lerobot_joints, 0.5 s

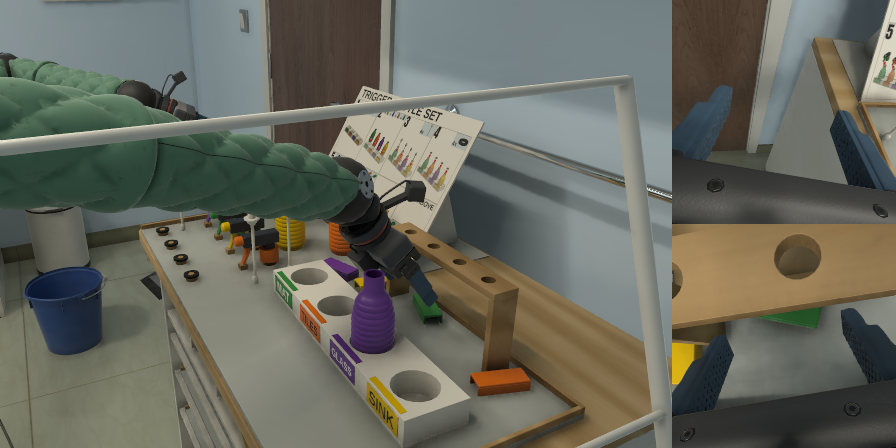R joints 112 38 -125 93 -95 38 37, 958 -177 69, 53 23 -81, 40 -92 0, 86. L joints 90 95 -92 137 27 -52 -107, 651 504 150, 91 11 -41, 12 -99 0, 78. Torso joints 569. Base. Camera 751 -970 498, 11 92 -38, 99 -12 0
{"right_j1.pos": 112.4, "right_j2.pos": 37.8, "right_j3.pos": -124.5, "right_j4.pos": 93.4, "right_j5.pos": -95.0, "right_j6.pos": 38.1, "right_j7.pos": 37.1, "right_grip.pos": 78, "left_j1.pos": 89.8, "left_j2.pos": 95.2, "left_j3.pos": -92.4, "left_j4.pos": 137.1, "left_j5.pos": 26.9, "left_j6.pos": -52.0, "left_j7.pos": -107.3, "left_grip.pos": 71, "t1.pos": 569.2, "forward.pos": 0.0, "left.pos": 0.0, "turn_left.pos": 0.0}

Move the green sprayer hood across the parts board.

{"right_j1.pos": 110.8, "right_j2.pos": 36.8, "right_j3.pos": -124.4, "right_j4.pos": 91.8, "right_j5.pos": -95.8, "right_j6.pos": 37.1, "right_j7.pos": 37.4, "right_grip.pos": 78, "left_j1.pos": 89.8, "left_j2.pos": 95.3, "left_j3.pos": -92.4, "left_j4.pos": 137.3, "left_j5.pos": 26.9, "left_j6.pos": -52.0, "left_j7.pos": -107.3, "left_grip.pos": 71, "t1.pos": 569.3, "forward.pos": 0.0, "left.pos": 0.0, "turn_left.pos": 0.0}
